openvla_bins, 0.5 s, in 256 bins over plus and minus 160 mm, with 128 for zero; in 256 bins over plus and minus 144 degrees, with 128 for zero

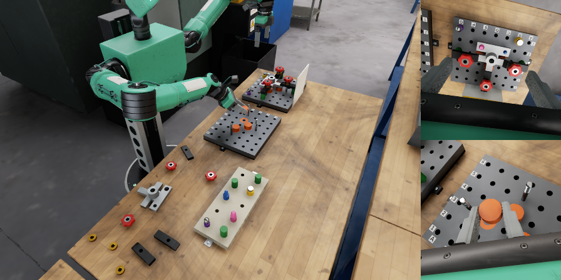R 148 -141 1204, 76 41 51, 13 66 -74, 33. L 253 -493 1321, 3 74 67, 51 -59 62, 110. Base. Camera 824, -4 -74 -67

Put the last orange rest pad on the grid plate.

132 142 155 128 130 126 0 128 128 128 128 128 128 255 128 128 128
